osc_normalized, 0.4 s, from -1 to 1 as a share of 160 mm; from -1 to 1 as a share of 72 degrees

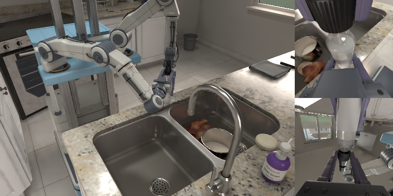R 616 273 1091, -63 76 15, -77 -64 0, 35. L 617 273 966, 59 -49 -64, -64 -77 0, 45. Camera 1394 -328 1593, -70 44 -56, 53 85 0

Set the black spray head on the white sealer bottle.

[0.001, 0.001, -0.042, 0.000, 0.000, 0.000, 0.37, 0.000, 0.000, 0.000, 0.000, 0.000, 0.000, 0.13]
